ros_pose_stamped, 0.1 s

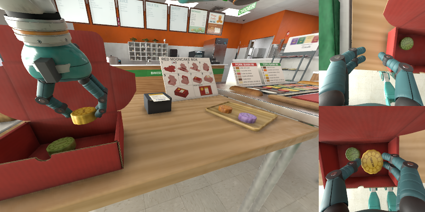R 476 79 121, 34 1 -94, -1 -100 -1, 46, tips 0 -32 145, 12 30 146, -12 32 147. L 455 317 142, 31 0 -95, 1 -100 0, 29, tips 0 24 146, 12 -22 146, -12 -22 146. Base. Head -17 22. Camera 197 -28 228, 89 -27 -38, -30 -96 0
right_pose: {position: {x: 0.4761, y: 0.0793, z: 0.1207}, orientation: {x: -0.985, y: 0.004, z: -0.175, w: 0.005}}
right_gripper: {position: 0.0459}
right_thumb: {thumb_x: 0.0000, thumb_y: -0.0320, thumb_z: 0.1453}
right_index: {index_x: 0.0115, index_y: 0.0302, index_z: 0.1462}
right_middle: {middle_x: -0.0115, middle_y: 0.0319, middle_z: 0.1468}
left_pose: {position: {x: 0.4552, y: 0.3172, z: 0.1425}, orientation: {x: -0.987, y: -0.005, z: -0.158, w: 0.000}}
left_gripper: {position: 0.0289}
left_thumb: {thumb_x: 0.0000, thumb_y: 0.0237, thumb_z: 0.1457}
left_index: {index_x: 0.0115, index_y: -0.0224, index_z: 0.1464}
left_middle: {middle_x: -0.0115, middle_y: -0.0222, middle_z: 0.1464}
base: {forward: 0.0000, left: 0.0000, turn_left: 0.000}
head: {pan: -0.300, tilt: 0.385}

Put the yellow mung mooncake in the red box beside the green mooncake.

right_pose: {position: {x: 0.4803, y: 0.0790, z: 0.1067}, orientation: {x: -0.985, y: 0.004, z: -0.175, w: 0.006}}
right_gripper: {position: 0.0313}
right_thumb: {thumb_x: 0.0000, thumb_y: -0.0290, thumb_z: 0.1448}
right_index: {index_x: 0.0115, index_y: 0.0286, index_z: 0.1466}
right_middle: {middle_x: -0.0115, middle_y: 0.0296, middle_z: 0.1465}
left_pose: {position: {x: 0.4550, y: 0.3177, z: 0.1427}, orientation: {x: -0.987, y: -0.005, z: -0.158, w: 0.000}}
left_gripper: {position: 0.0291}
left_thumb: {thumb_x: 0.0000, thumb_y: 0.0230, thumb_z: 0.1457}
left_index: {index_x: 0.0115, index_y: -0.0225, index_z: 0.1464}
left_middle: {middle_x: -0.0115, middle_y: -0.0223, middle_z: 0.1464}
base: {forward: 0.0001, left: 0.0001, turn_left: 0.000}
